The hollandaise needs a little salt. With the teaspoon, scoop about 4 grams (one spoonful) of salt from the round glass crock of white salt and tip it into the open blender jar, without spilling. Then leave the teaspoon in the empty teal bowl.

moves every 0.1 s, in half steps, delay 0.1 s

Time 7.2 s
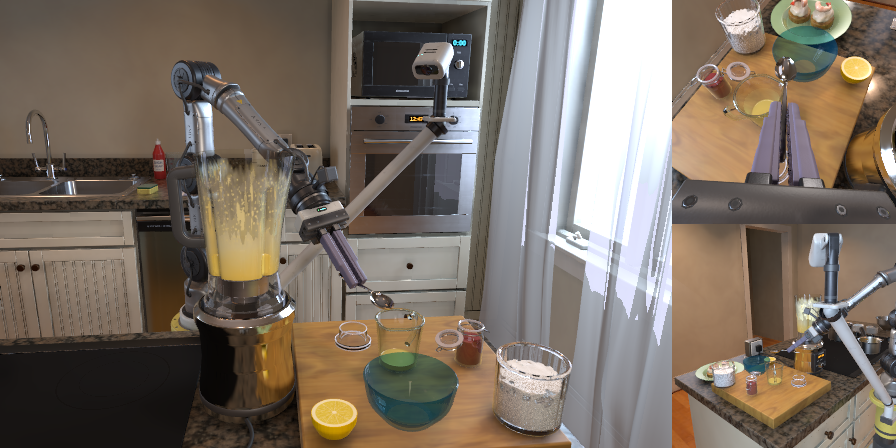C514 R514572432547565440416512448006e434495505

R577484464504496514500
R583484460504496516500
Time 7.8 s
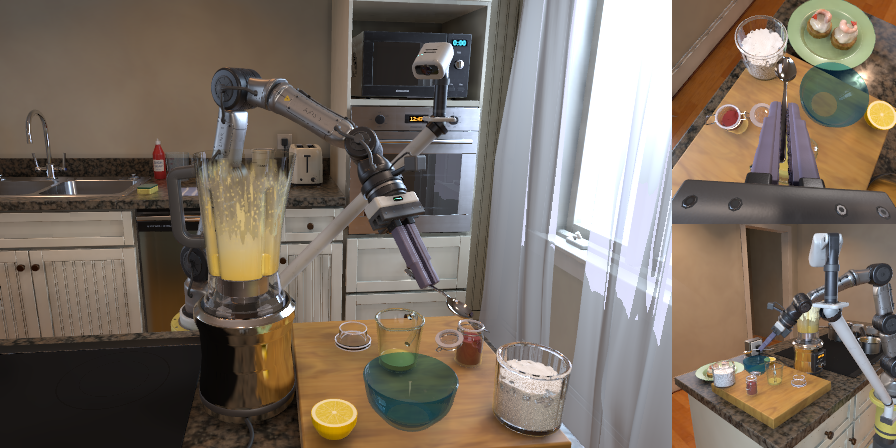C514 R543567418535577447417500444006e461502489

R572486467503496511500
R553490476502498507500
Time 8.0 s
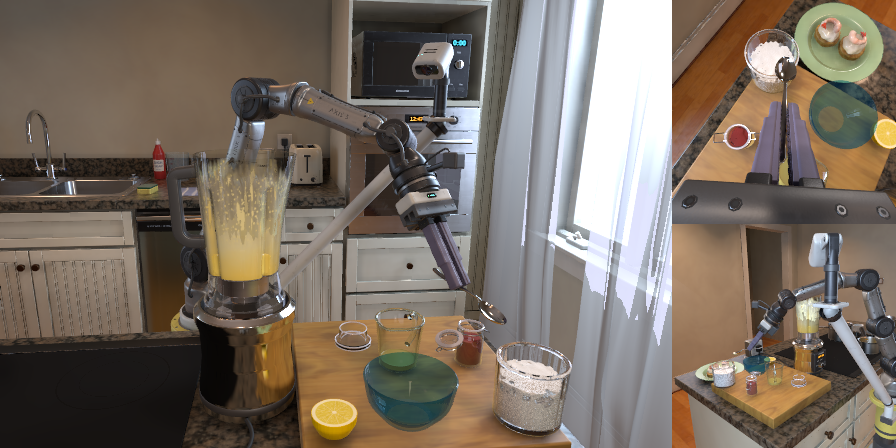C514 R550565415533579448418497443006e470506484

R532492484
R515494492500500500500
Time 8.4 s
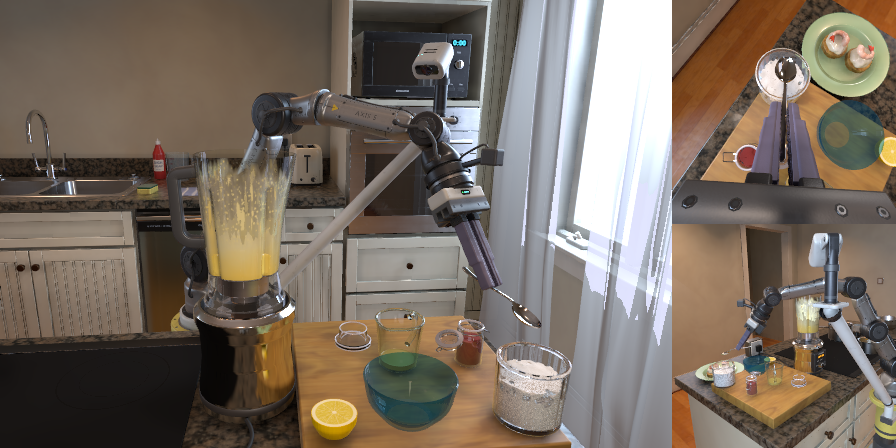C514 R556564412531580449418496443006e474509482

hold
R501506498503500503500
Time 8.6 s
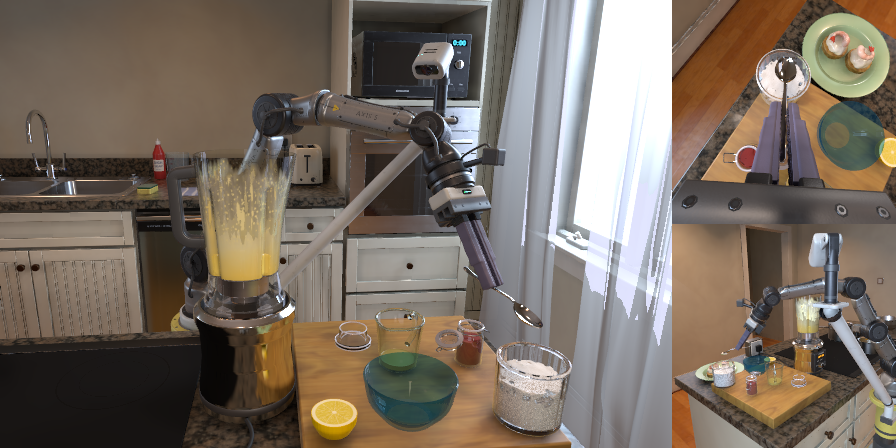C514 R556564412531580449418496443006e474509482

R501512498507500506500
R503522497514500510500
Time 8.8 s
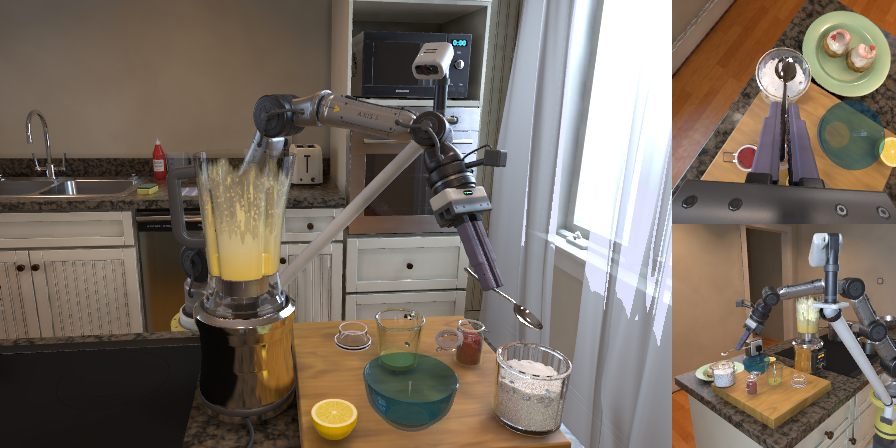C514 R556566412528583452418495443006e476511481

R506530495521500514500
R507538492523500515500
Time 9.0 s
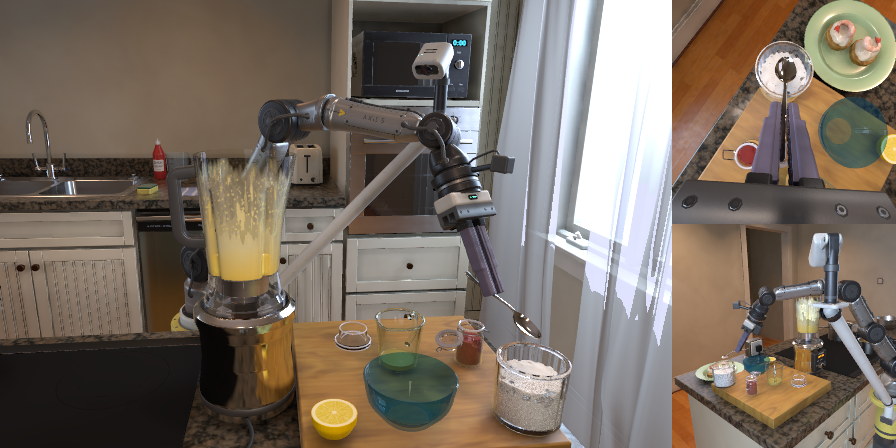C514 R557569412525587458418495442006e480515477

R507536490521500514500
R507534490517500513500
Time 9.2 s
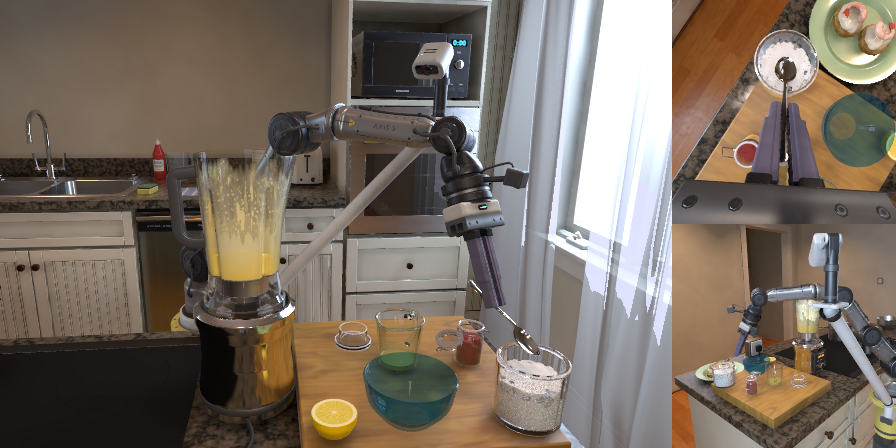C514 R558573411520592465419495442006e484520472

R510530488514500510500
R511524484509500505500
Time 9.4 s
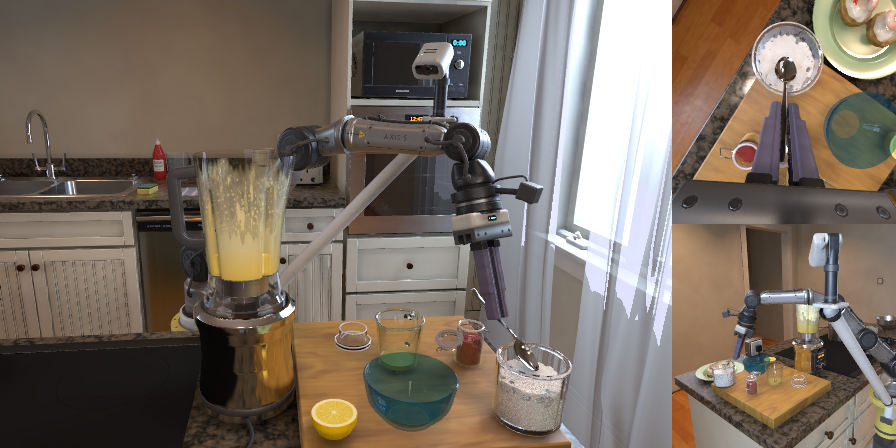C514 R559576409516594470419495442006e489526469

R511520484505500504500
R511516484
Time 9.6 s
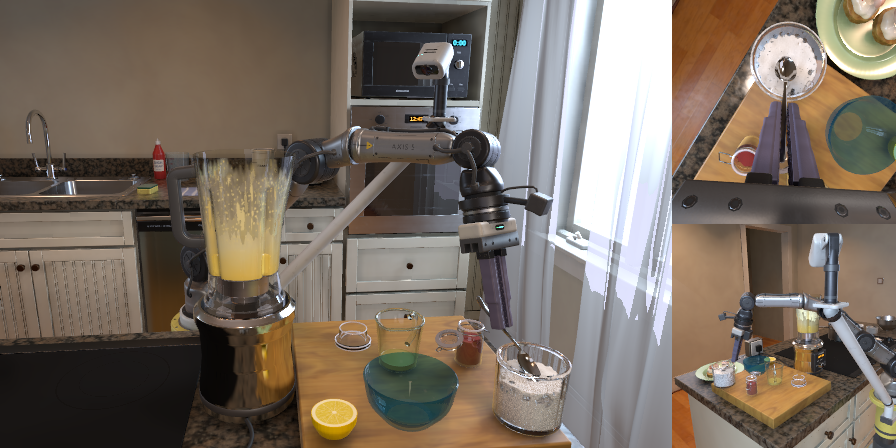C514 R560578408515595473419496441006e491530466

R511514484
R508508486498500499500
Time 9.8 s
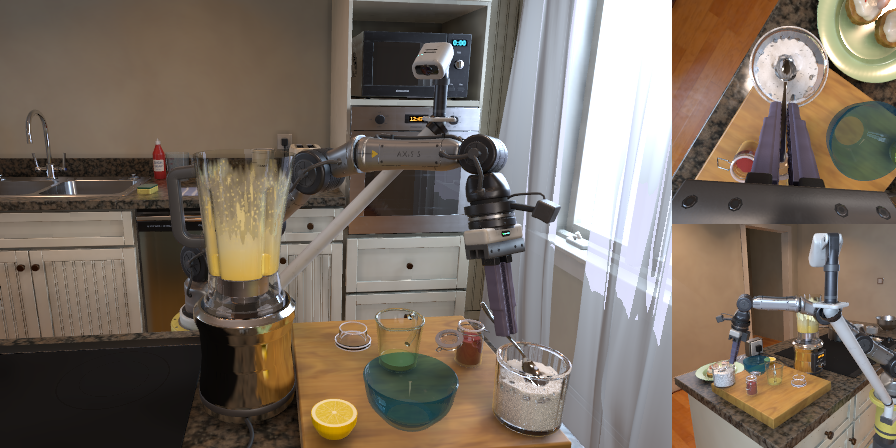C514 R561580406514595473419495441006e493534464

R507504490495498496500
R504494493489498495500
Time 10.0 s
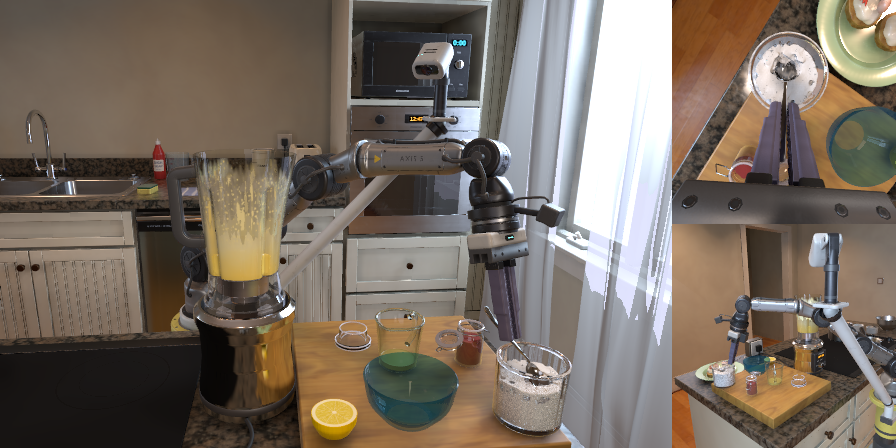C514 R562580405515595471419495441006e493534464

R500488500487498494500
R496482507488498497500
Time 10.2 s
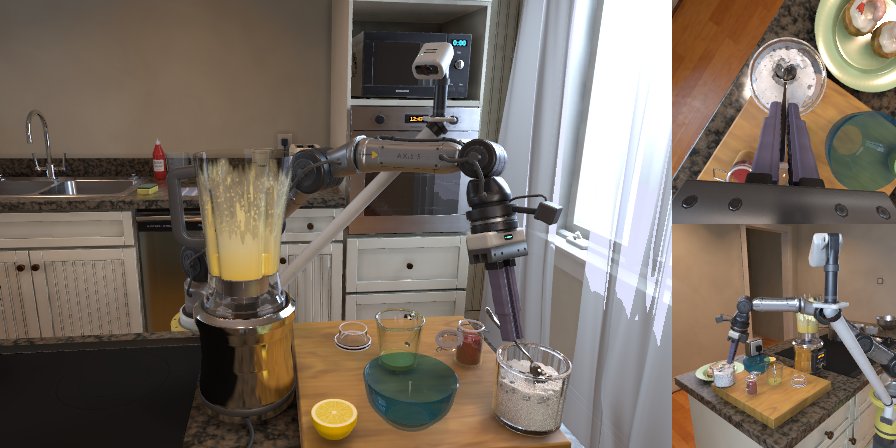C514 R561579405518592466420494441006e491530467

R495480509492498498500
R495480509494498498500
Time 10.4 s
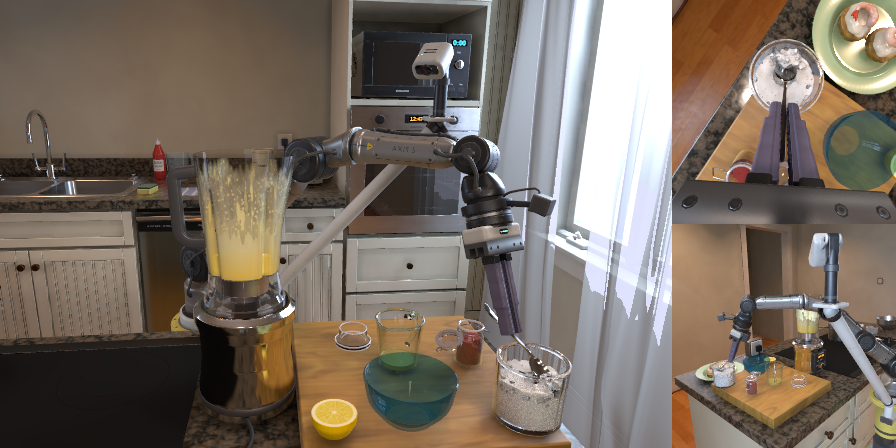C514 R561577406518591464420493440006e489526469

R494482507492498498500
R493488508485500494500
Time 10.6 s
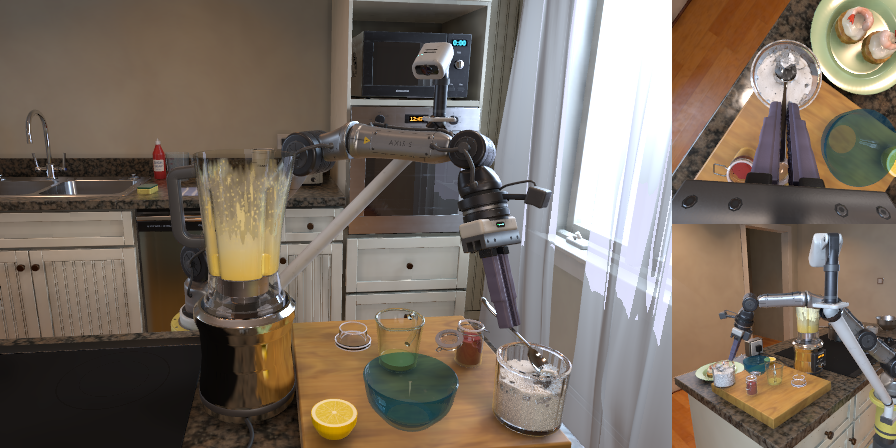C514 R560575406520590462420492440006e487524471

R493498508479500488500
R493504508474500482500
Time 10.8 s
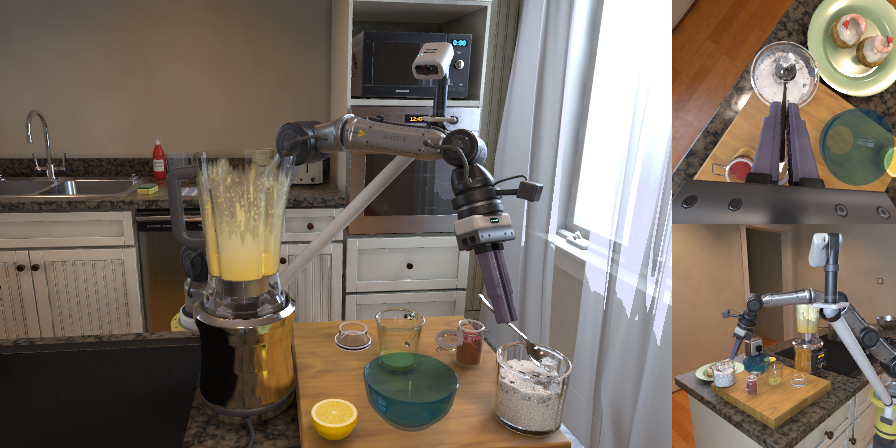C514 R560575407523586454420490441006e483518475

R493506508471500479500
R493506508469500478500
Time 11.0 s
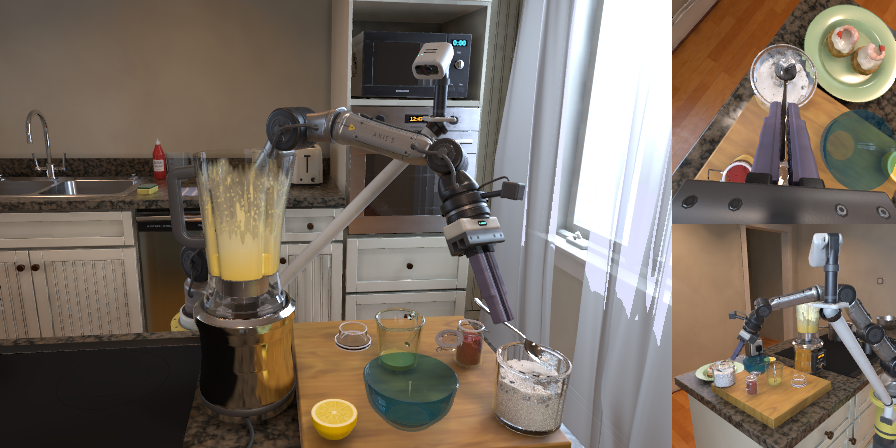C514 R559575408530578445419490442006e479513479

R496508507471500479500
R498508506474500482500
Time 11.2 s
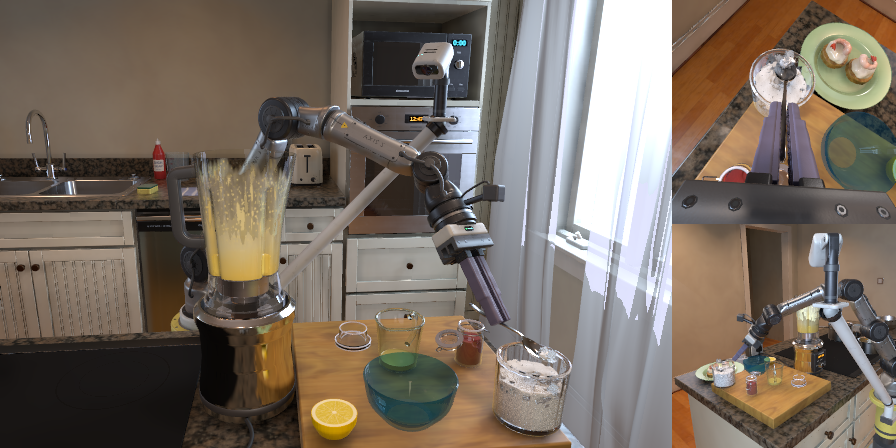C514 R558577409537567435418490443006e476510483

R498508501477500485500
R499506502479500486500
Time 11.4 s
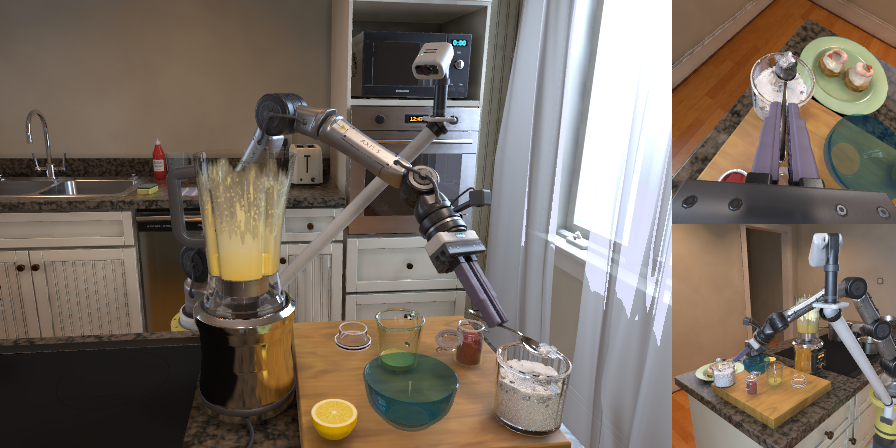C514 R558577409540561431418490444006e475509484

R501504502485500487500
R502502501490500491500
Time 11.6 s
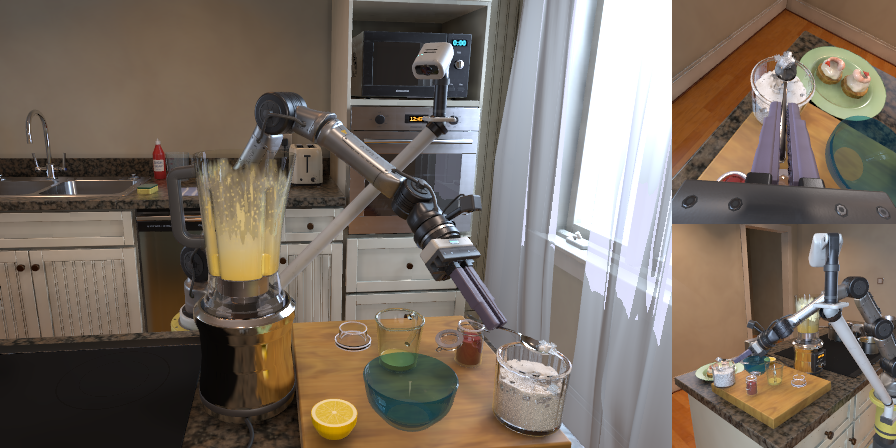C514 R558578410543555428418490444006e475509485

hold
hold
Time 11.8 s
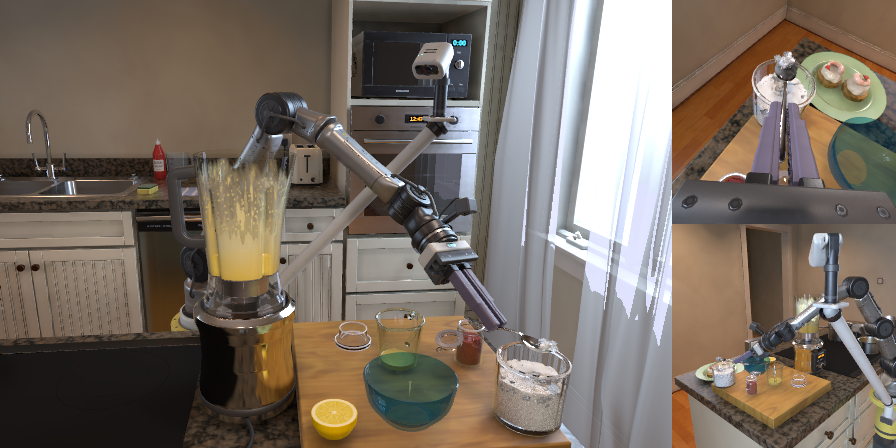C514 R558578410544552427417491444006e475509485

hold
hold
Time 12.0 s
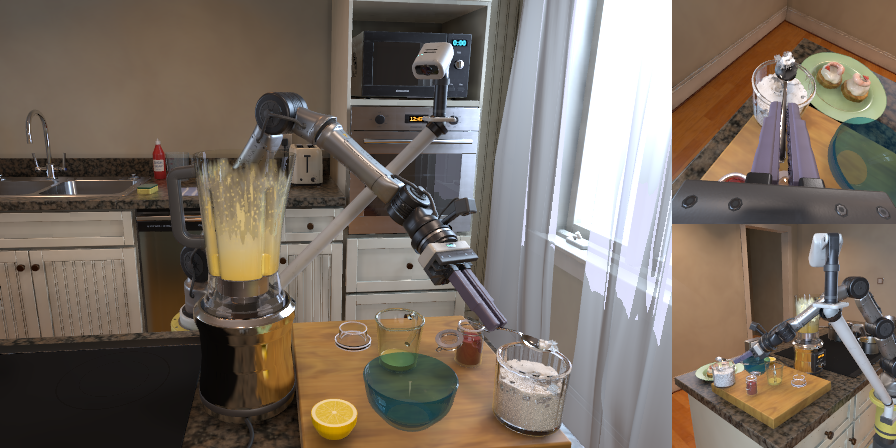C514 R558578410544552427417491444006e475509485

hold
hold
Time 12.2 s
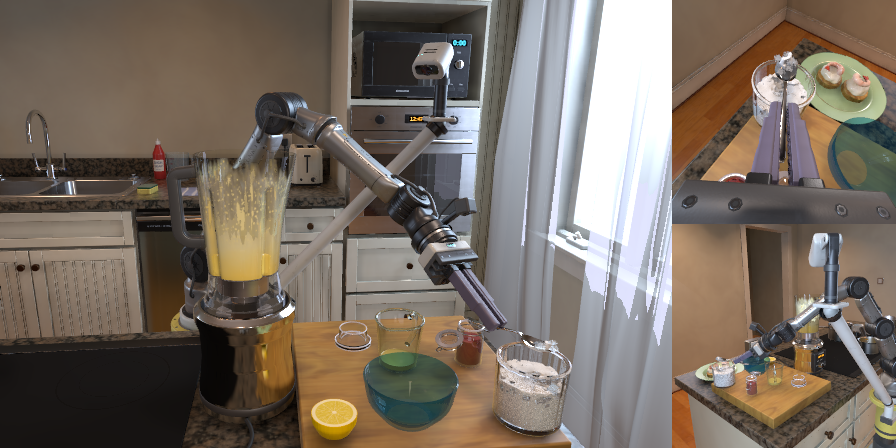C514 R558578410543552427417491444006e475509485

hold
hold
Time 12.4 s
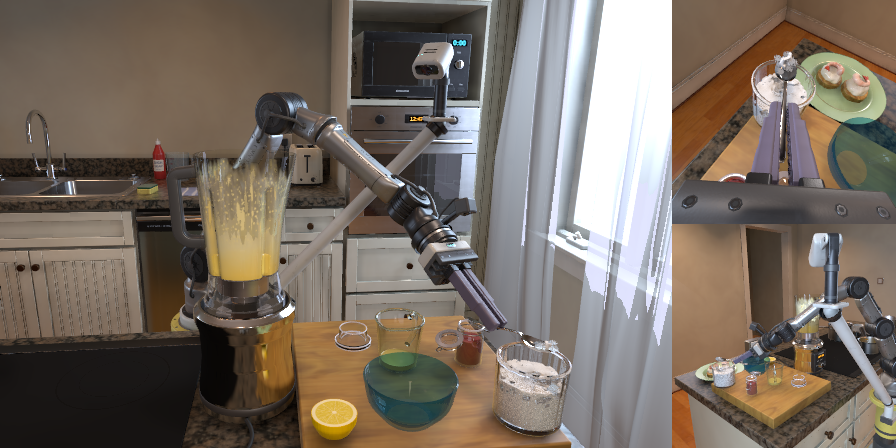C514 R558578410543552427417491444006e475509485

R498498499503500503500
R496496501508500507500
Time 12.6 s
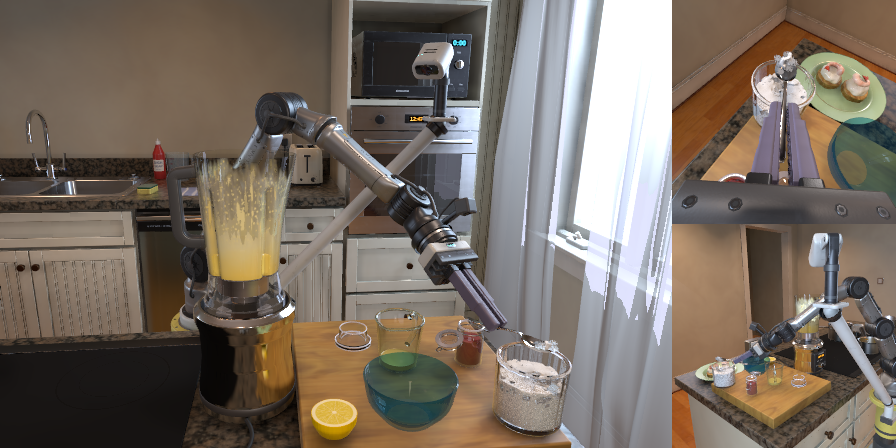C514 R558578410543553427417491444006e475509485

R493492502516502509500
R491490502521502512500
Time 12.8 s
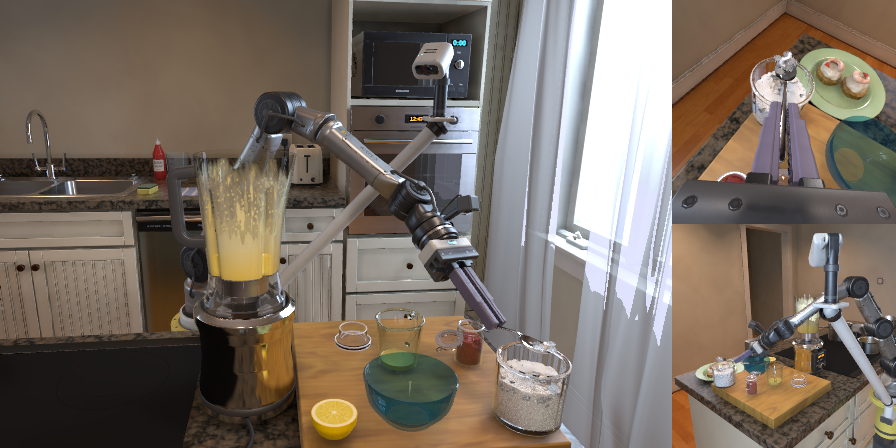C514 R557577410541559430417491444006e474508485

R491488502525500516500
R491488502528500517500
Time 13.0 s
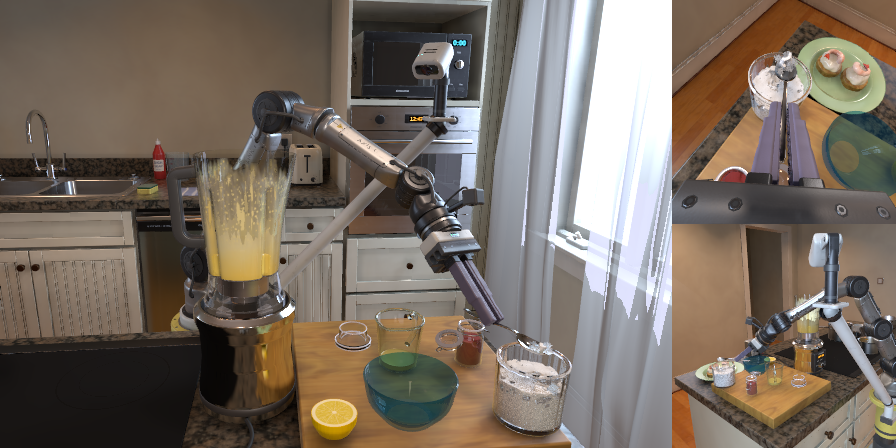C514 R556576410537567436418491444006e474508484

R491486502530500517500
R493490502532500518500
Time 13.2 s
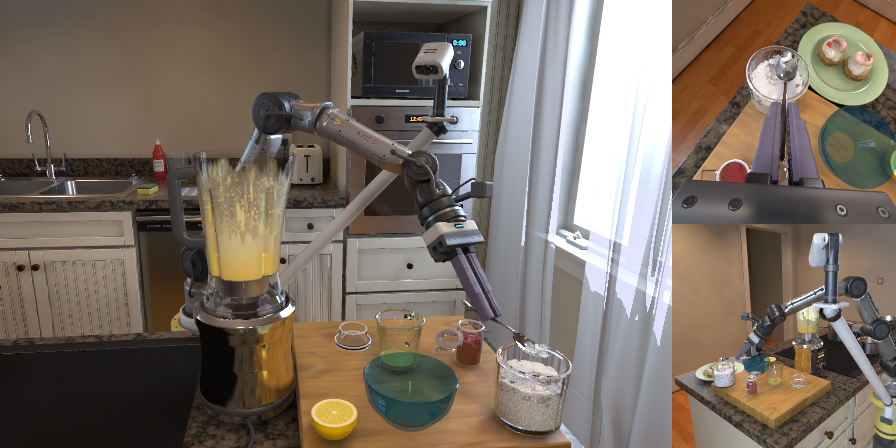C514 R555574410532576444418493443006e475510482

R494492500532500518500
R495496496530500517500
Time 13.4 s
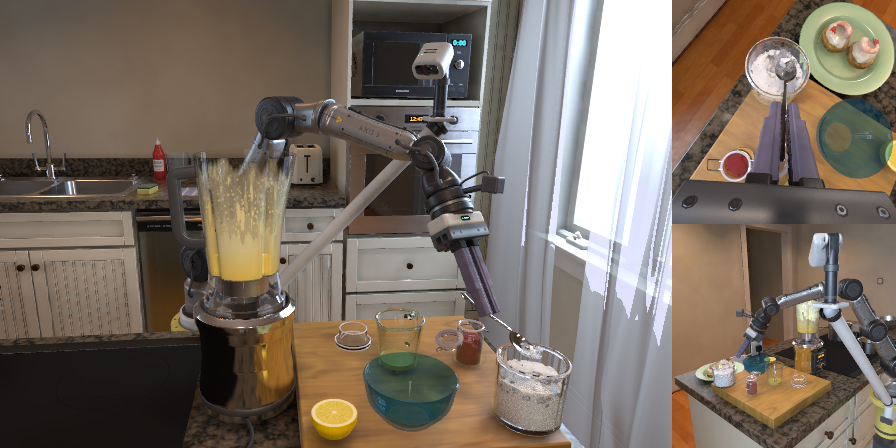C514 R555573410526585454418494443006e477512478

R500504494527500516500
R503516490523500515500
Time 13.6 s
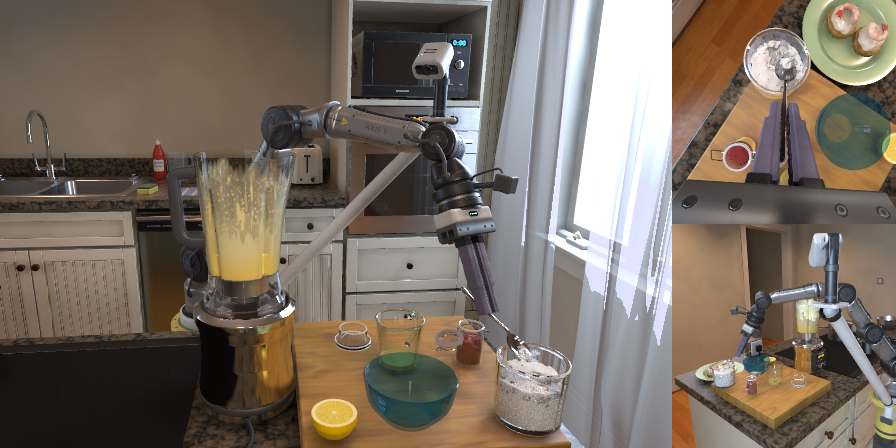C514 R554573409521591463419495442006e481517473

R505522489518500511500
R508524486512500508500
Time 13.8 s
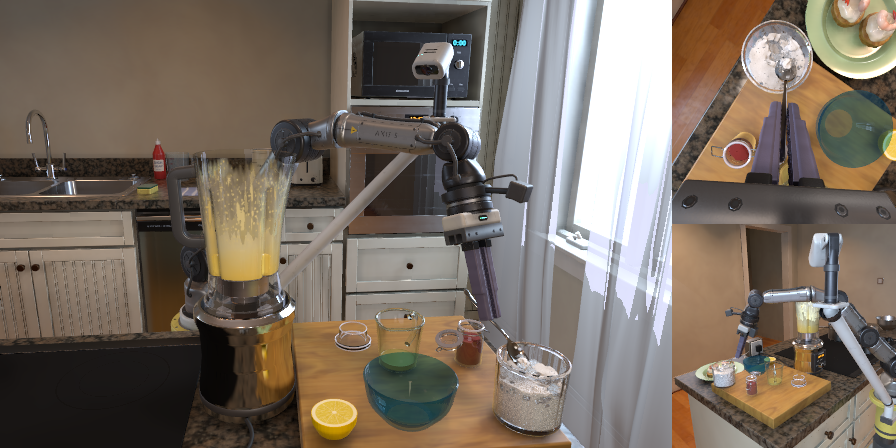C514 R555576407516594471419496442006e485523469

R511520484508500507500
R511516482507500506500
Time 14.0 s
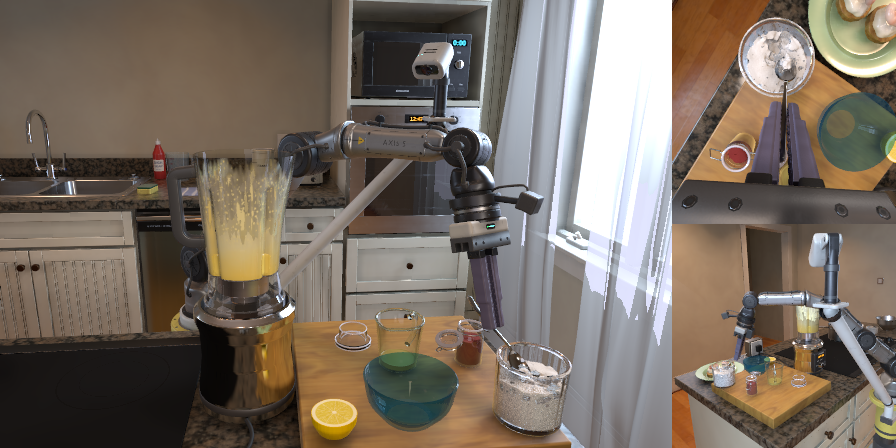C514 R556578406514595473419496441006e489528466

R511514482505500504500
R511512482
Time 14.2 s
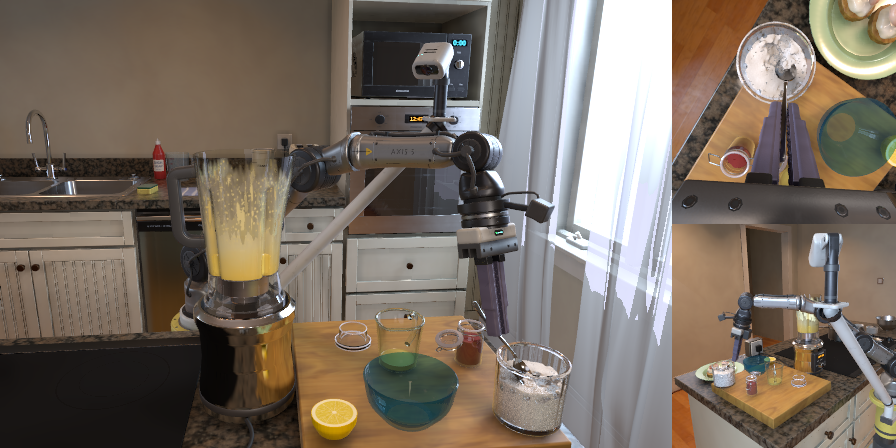C514 R558579404513596475419496441006e492534462

R511508484496500499500
R507504490491500495500
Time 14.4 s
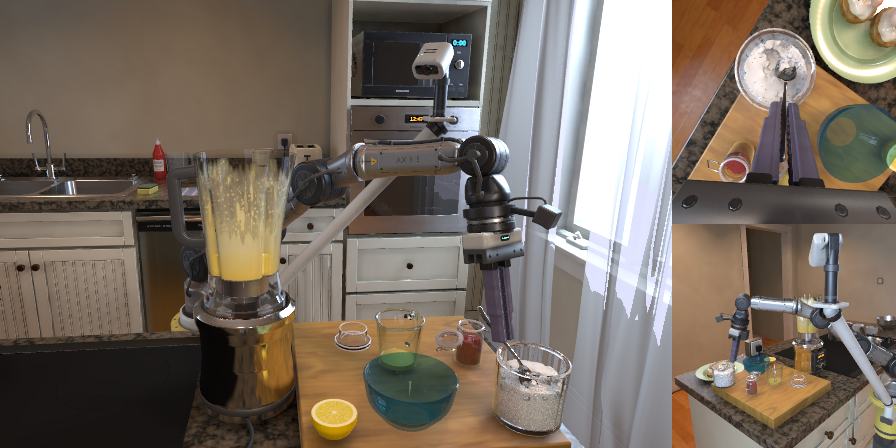C514 R559580402513595474419495441006e494537461

R503496497488498492500
R499490502483498493500
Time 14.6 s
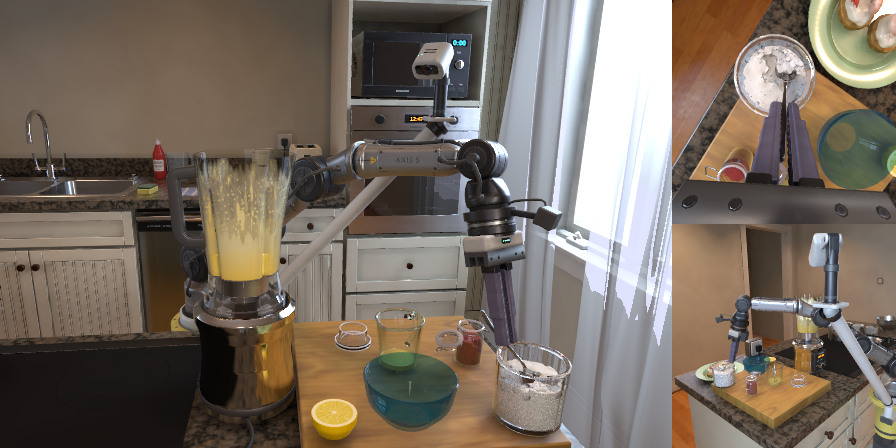C514 R559580402516594470419495441006e491532463

R496486505487498494500
R495480509492498498500
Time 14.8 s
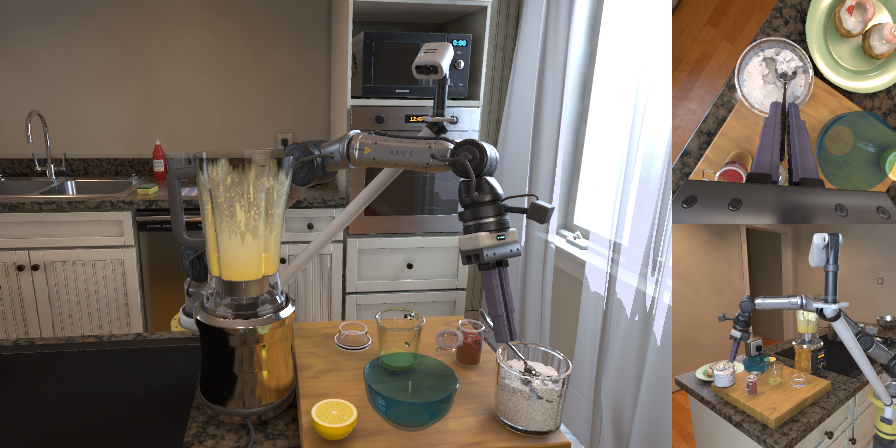C514 R559579403518592465420493441006e488527467

R495478509494498498500
R493480508494498498500
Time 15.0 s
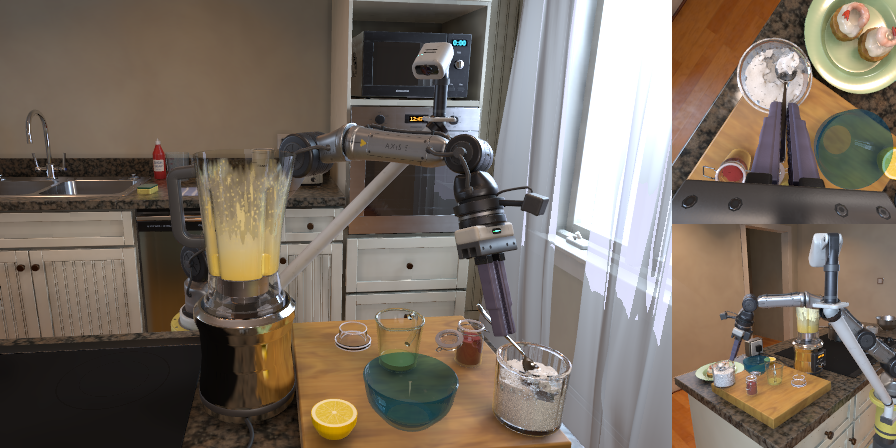C514 R558576404519591464420492440006e487524468

R494486507489500495500
R493494508480500490500
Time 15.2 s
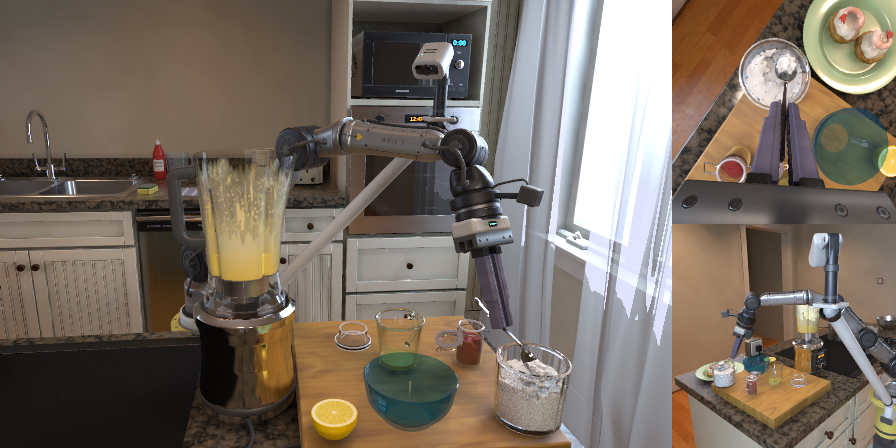C514 R557575405521588458420491441006e485521471

R493500508473500484500
R493504508471500479500
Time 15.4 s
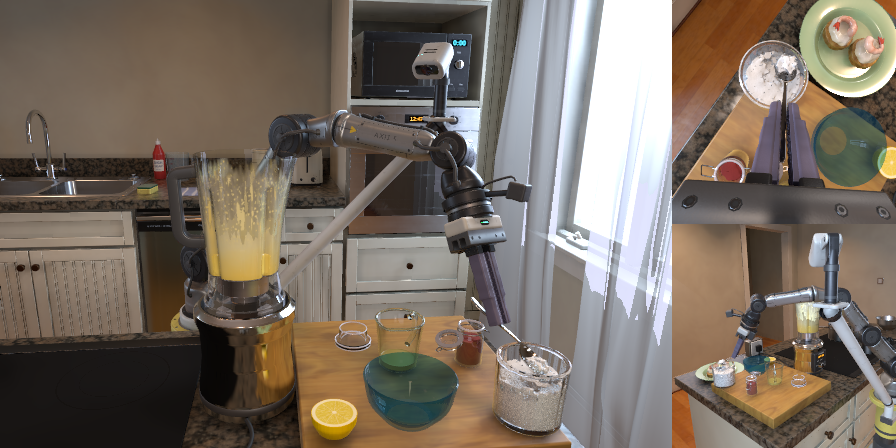C514 R557575405525584451420490441006e480515476

R494508507471500479500
R496508507470500481500
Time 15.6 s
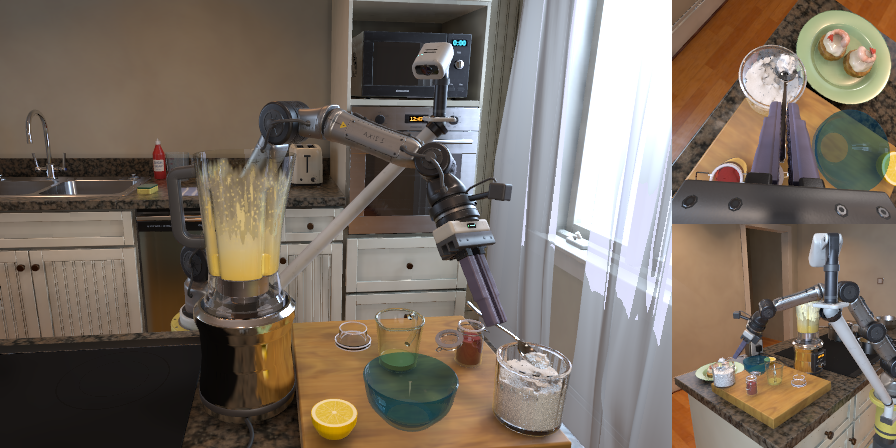C514 R556576406533573440419490443006e476511480

R496508505474500482500
R499508504478500483500
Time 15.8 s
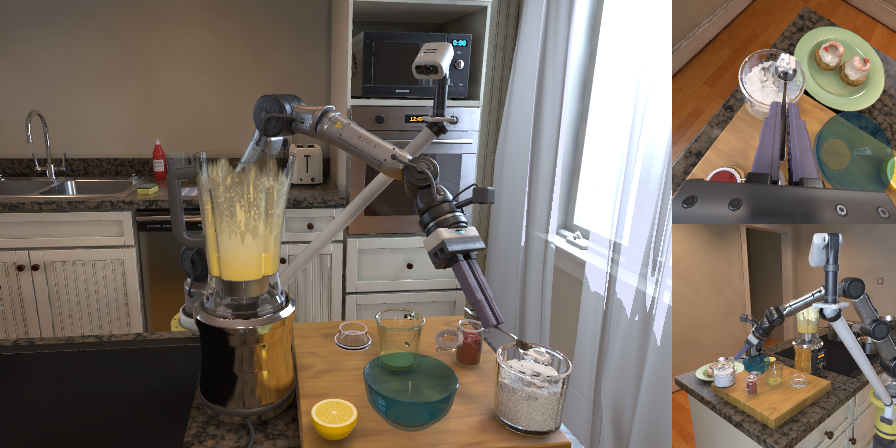C514 R555577407538565434418490444006e474509482

R499508502479500486500
R499506502482500489500
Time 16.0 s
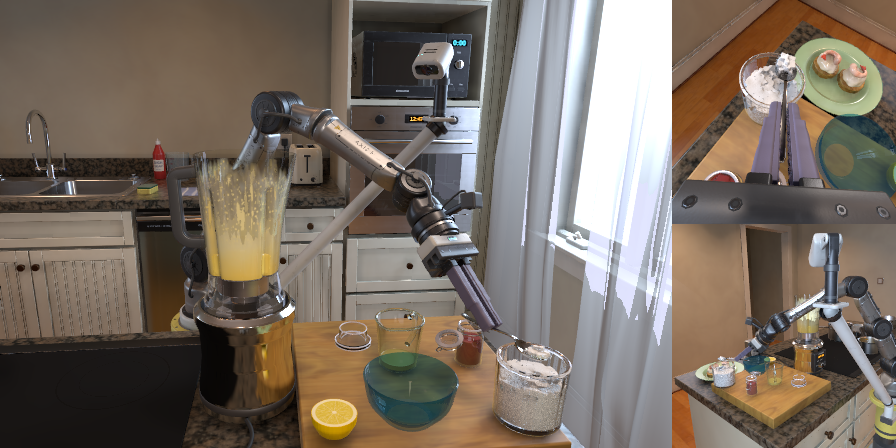C514 R555578407540559430418490444006e473508483

R500502500486500490500
R500500500492500493500
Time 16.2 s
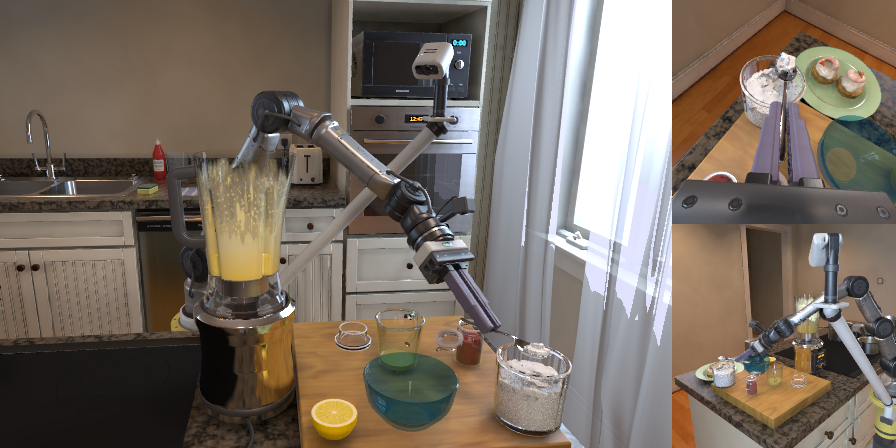C514 R555578407543554427418490444006e473508484

hold
hold
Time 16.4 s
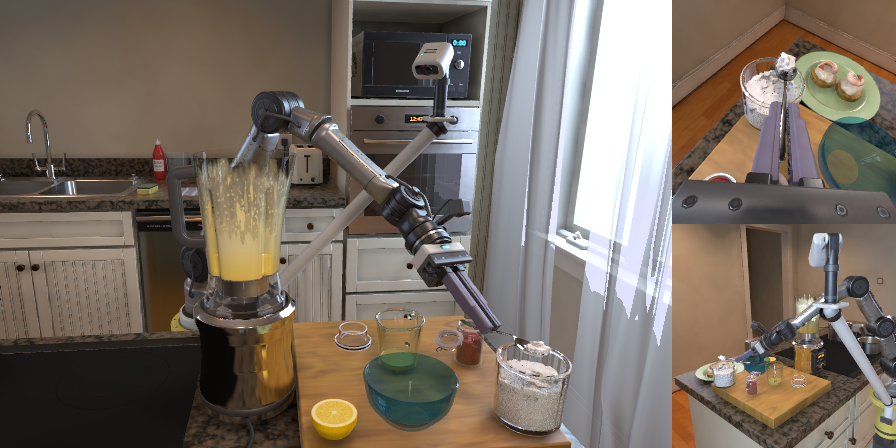C514 R555578407543552427417490444006e473508484

hold
hold
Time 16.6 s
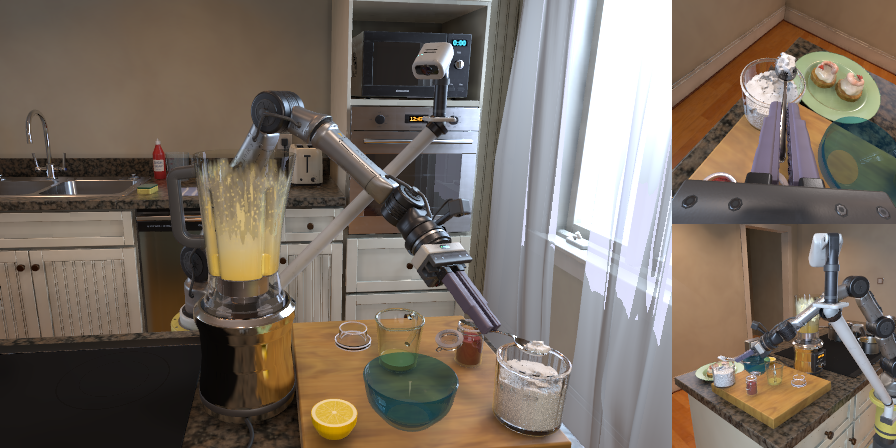C514 R555578407543553427417490444006e473508484

hold
R500498500503500503500
